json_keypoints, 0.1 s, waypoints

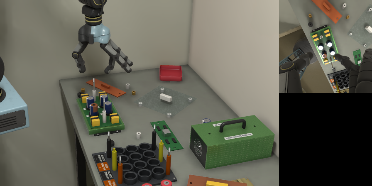R 505 88 189, 2 -1 -100, 80 -60 2, 69, tips 0 -53 176, 30 122 160, 0 40 178, -30 124 157. Base. Camera -179 -1329 922, 46 75 -47, 86 -52 2
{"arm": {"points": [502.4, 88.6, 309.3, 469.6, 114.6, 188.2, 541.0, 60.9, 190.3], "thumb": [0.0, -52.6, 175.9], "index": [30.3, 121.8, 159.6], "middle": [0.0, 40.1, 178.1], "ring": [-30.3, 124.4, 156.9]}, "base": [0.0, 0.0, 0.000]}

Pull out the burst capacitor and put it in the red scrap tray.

{"arm": {"points": [482.1, 60.5, 310.2, 456.6, 86.8, 189.6, 510.1, 31.6, 190.8], "thumb": [0.0, -42.6, 175.9], "index": [30.3, 124.6, 157.5], "middle": [0.0, 36.2, 178.1], "ring": [-30.3, 123.6, 157.3]}, "base": [0.0, 0.0, 0.001]}
